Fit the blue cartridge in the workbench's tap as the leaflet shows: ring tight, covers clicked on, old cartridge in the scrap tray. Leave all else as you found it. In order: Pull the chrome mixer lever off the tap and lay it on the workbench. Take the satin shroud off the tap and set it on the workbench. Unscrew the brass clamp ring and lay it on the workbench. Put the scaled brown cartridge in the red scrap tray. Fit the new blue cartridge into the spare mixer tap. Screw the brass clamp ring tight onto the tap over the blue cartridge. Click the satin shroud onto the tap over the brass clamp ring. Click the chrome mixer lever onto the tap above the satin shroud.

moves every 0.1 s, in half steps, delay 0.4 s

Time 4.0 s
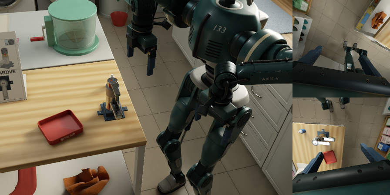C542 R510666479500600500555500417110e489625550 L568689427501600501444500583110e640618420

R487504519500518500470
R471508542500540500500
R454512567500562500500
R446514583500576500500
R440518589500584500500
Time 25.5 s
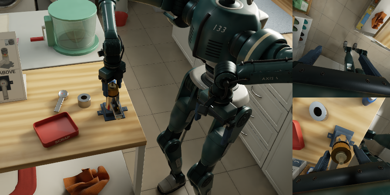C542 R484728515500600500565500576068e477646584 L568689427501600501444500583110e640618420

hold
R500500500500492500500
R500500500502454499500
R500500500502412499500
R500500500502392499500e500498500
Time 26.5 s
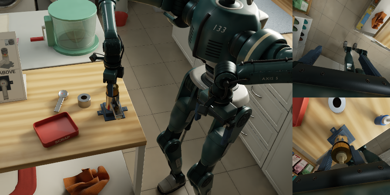C542 R484728514499600500508500600050e477646584 L568689427501600501444500583110e640618420

R500500503502388499500
R501500504502388499500
R501500504502386499500
R500500503502386499500e500496497
R500500503502386499500
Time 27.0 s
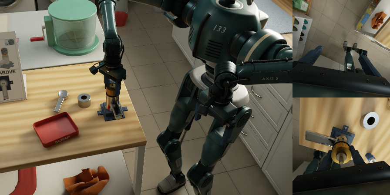C542 R484727514499600499419500558050e477646585 L568689427501600501444500583110e640618420

R498500504502388499500
R498500504502388499500
R498500504502388499500
R498500504502388499500e500498500
R497500502502388499500
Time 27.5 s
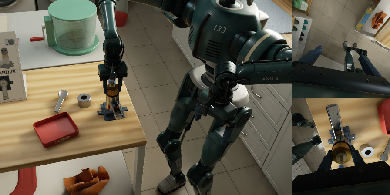C542 R484727514500600499408499460050e477647585 L568689427501600501444500583110e640618420

R497500502503386500500
R497500502502386499500e500498500
R497500502502388499500
R497500502500388500500
R496500501500386500500
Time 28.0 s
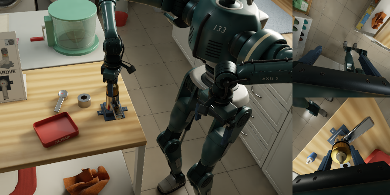C542 R484727514500600499487499401050e477648585 L568689427501600501444500583110e640618420

R497502500500394500500e500498497
R497502500500434500500
R497502500500474500500
hold
hold
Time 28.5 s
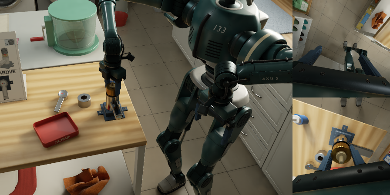C542 R484727514500600500578500438050e477648586 L568689427501600501444500583110e640618420

R497502500500502500510
hold
hold
hold
R502500499500502500500
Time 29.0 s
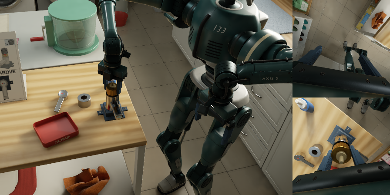C542 R484727515500600500589500455051e477648585 L568689427501600501444500583110e640619420

R502500499500516500500
R502500499500534500500
R500500500501566502500
R500500500501594502500
R500498500500606500500e500496500
R500498500500610500500
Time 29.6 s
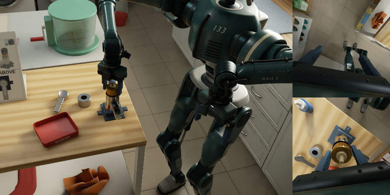C542 R484728514500600500587500450060e477648585 L568689427501600501444500583110e640619420

R499500498500610500500
R500502500500610500500e500498497
R500500500500610500500
R500498500501610502500
R500500500501610502500
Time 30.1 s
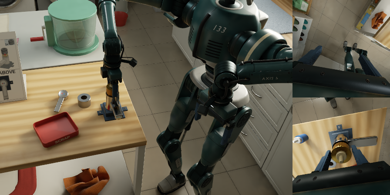C542 R484727514500600500525500403060e477648585 L568689427501600501444500583110e640618420

R500500500498608501500e501494502
R500500500498608501500
R500500500500610500500
R500500500500610500500
R500500500500610500500e500496497
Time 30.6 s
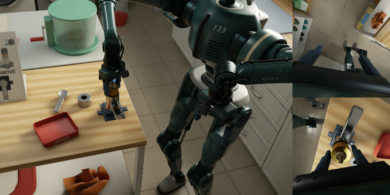C542 R484727514500600500431500427060e477648585 L568689427501600501444500583110e640618420

R500500500501610502500
R500500500501610502500
R500500500500608500500
R500500500500610500500e500494497
R500500500500610500500
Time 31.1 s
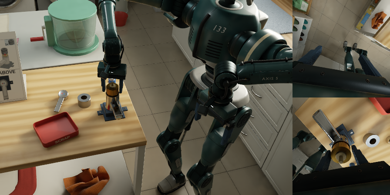C542 R484727514500600500402500518060e477647585 L567689427501600501444500583110e640618420

R500500500501610502500
R500500500500608500500
R500500500500610500500e501494494
R500500500500610500500
R500500500501602502500
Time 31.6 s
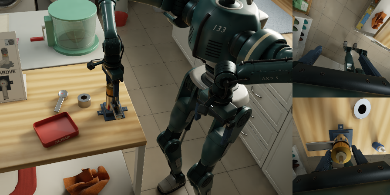C542 R484727514500600500463500593060e477646584 L568689427501600501444500583110e640618420

R500500500501566502500
R500500500
hold
R500500500500500500478
hold
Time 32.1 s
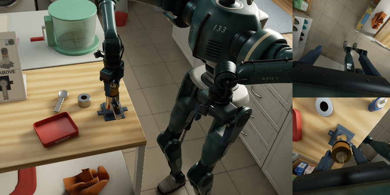C542 R484727514500600500556500583060e477645584 L568689427501600501444500583110e640618420

hold
hold
R500500500499492498500
R500500500499454498500
R500500500500412500500
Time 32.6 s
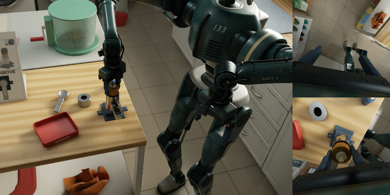C542 R484727514500600500566500576051e477645584 L568689427501600501444500583110e640618420

R500500500500390500500e500498500
R500500500500386500500
R500500500499388498500
R500500500499388498500
R500500500499388498500e500500497
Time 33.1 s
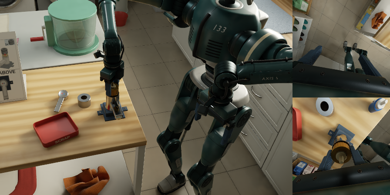C542 R484727514500600500538500592050e477646584 L568689427501600501444500583110e640618420

R500500500499388498500
R500500500499386498500
R500500500500386497500
R500500500500386497500
R500500500500388497500e500498497
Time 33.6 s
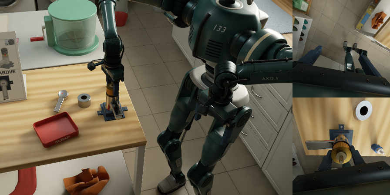C542 R484727514500600500441500580050e477646584 L568689427501600501444500583110e640618420

R500500500500388497500
R500500500500388497500
R500500500500386497500
R500500500500388497500e500500500
R500500500502388499500
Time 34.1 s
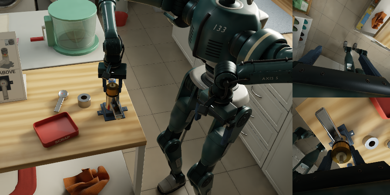C542 R484727514499600500401499490050e477647584 L568689427501600501444500583110e640618420

R500500500502388499500
R500500500502388499500
R500500500502386499500e500498500
R500500500502386499500
R500500500502386499500
